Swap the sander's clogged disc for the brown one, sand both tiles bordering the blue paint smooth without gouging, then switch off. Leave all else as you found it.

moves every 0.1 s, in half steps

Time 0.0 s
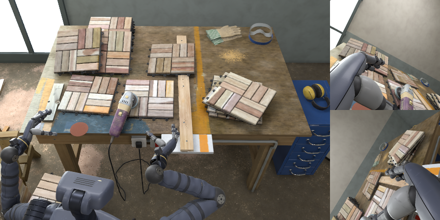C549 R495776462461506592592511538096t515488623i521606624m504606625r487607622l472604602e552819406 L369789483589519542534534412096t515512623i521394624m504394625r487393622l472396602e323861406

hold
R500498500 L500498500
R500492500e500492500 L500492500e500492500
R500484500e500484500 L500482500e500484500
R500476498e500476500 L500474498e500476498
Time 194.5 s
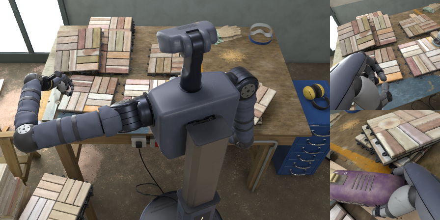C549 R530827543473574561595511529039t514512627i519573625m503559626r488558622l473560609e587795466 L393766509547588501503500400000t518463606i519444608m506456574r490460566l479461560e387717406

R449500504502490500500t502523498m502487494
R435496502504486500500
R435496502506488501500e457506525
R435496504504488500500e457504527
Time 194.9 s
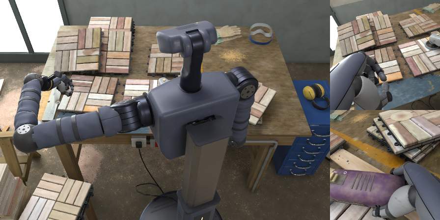C549 R517828544468575558592511537039t514511627i520572625m503558626r488558622l472560609e579796470 L393766508547588501503500400000t518463606i519444608m506456574r490460566l479461560e387717406

R437494507504488500500
R435494506504486500500
R435494506504488500500
R435494506504488502500
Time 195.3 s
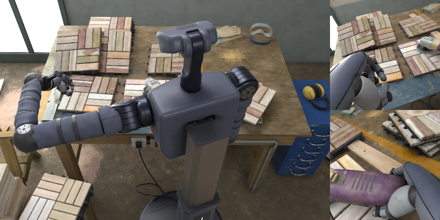C549 R502828546463575555588511546038t514512627i520572625m503558626r488558622l472560609e569796474 L393766509547588501503500400000t518463606i519444608m506456574r490460566l479461560e387717406

R435494506504488502500e455496527
R433494508504486500500e455494537
R432494510504486500500e460490552
R432494510504488502500e463486562
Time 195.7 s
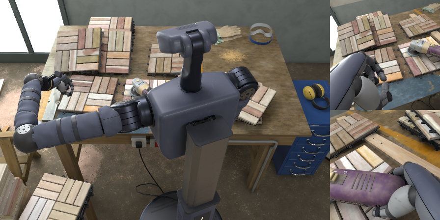C549 R487829547458575551583510554038t514512627i520572625m503558626r488558622l472560609e561795481 L393766508547588501503500400000t518463606i519444608m506456574r490460566l479461560e387717406

R434494510504488502500e462482566
R434494510504486502500t504523498m501489495e460480566
R443492507504488502500e464480552
R493492493504498502500e492496513
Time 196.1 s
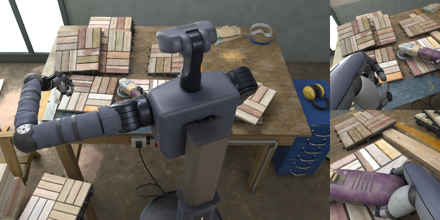C549 R472829550453575547578510562038t514512627i520572625m503558626r488558622l472560609e553791495 L393766509547588501503500400000t518463606i519444608m506456574r490460566l479461560e387717406

R547494479504508502500e530512485
R576494473504514502500e549518478
R578494473504514502500
R571494474504512502500
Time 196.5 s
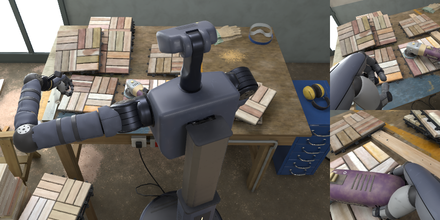C549 R485828545457575550582510556038t514511627i520571625m503557626r488558622l472560609e562793491 L393765508547588501503500400000t518463606i519444608m506456574r490460566l479461560e387717406

R569496476504514502500
R567494478504514502500
R569494478506514503500
R569494476506514503500t505523499m501490496
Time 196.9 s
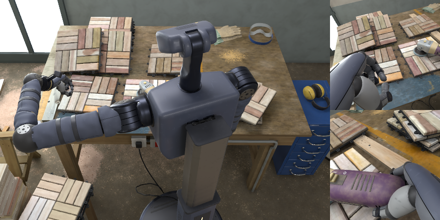C549 R499828541461575553587511548038t514511627i520571625m503557626r488558622l472560609e573795485 L393766508547588501503500400000t518463606i519444608m506456574r490460566l479461560e387717406

R569494476504514502500e542500485
R567494478504516500500e539500478
R565494479506514501500e534500452
R567494480506514503500e530500429
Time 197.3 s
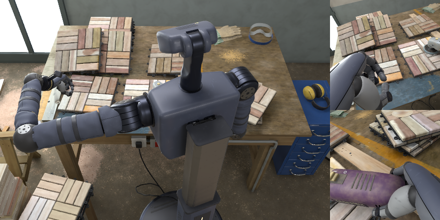C549 R514828536467575557591511539038t514511627i520572625m503557626r488558622l472560609e583795478 L393766509547588501503500400000t518463606i519444608m506456574r490460566l479461560e387717406

R567494480506514503500e525496424
R567494480506514501500e524492432
R559494481506514501500t506524499e519492444
R511494489506504503500e493498471
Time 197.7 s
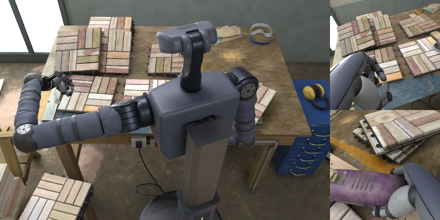C549 R528828532472575560595511530038t514511627i520571625m503557626r488558622l472560609e590794464 L393766508547588501503500400000t518463606i519444608m506456574r490460566l479461560e387717406

R460494497506494503500
R433492504506488501500
R433492504504486498500
R437494505504486500500
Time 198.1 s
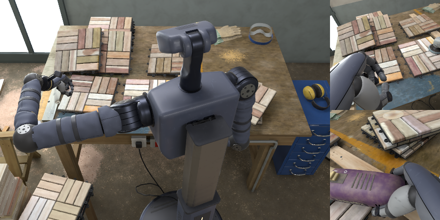C549 R517828533468575557592511537039t515512627i519572625m503558626r488558622l472560609e582796465 L393766508547588501503500400000t518463606i519444608m506456574r490460566l479461560e387717406

R439494505506486501500e457504525
R439494507506486501500
R437494509504486502500
R435494508504486502500
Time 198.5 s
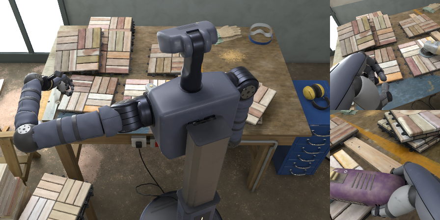C549 R503829534462575554587510547039t515512627i519572625m503558626r488558622l472560609e573796469 L393765509547588501503500400000t518463606i519444608m506456574r490460566l479461560e387717406

R435492508504486502500
R437494509504488502500e455498525
R437494509504488502500e456496531
R436494511506486503500e460494546
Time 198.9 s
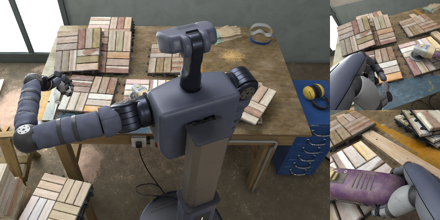C549 R488829536456575549582510557039t515512627i519572625m503558626r488558622l472560609e564796474 L393766508547588501503500400000t518463606i519444608m506456574r490460566l479461560e387717406

R436494511504486502500e463490560
R436492513504486502500e462486568
R445492510504488502500e465484562
R492492497504496502500e497496522
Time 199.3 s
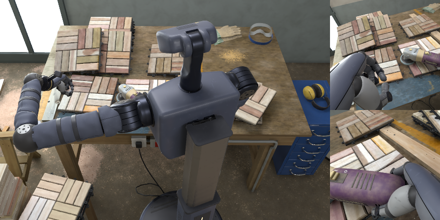C549 R474829539452575544575510565039t515512627i519572625m503558626r488558622l472560609e556793488 L393766509547588501503500400000t518463606i519444608m506456574r490460566l479461560e387717406

R546494481504506502500e534510482
R577494475504512502500
R580496473504512504500
R575496477505514505500t504522499
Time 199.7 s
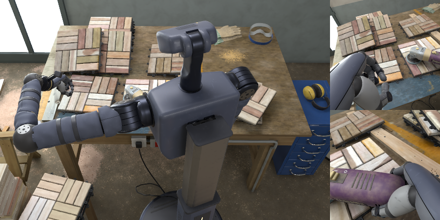C549 R486828535454576547579510561039t515512627i520572625m503558626r488558622l472560609e566795484 L393765508547588501503500400000t518463606i519444608m506456574r490460566l479461560e387717406

R573496478506514503500
R571492478504514502500e550502482
R573492478504514502500
R575494479506514503500
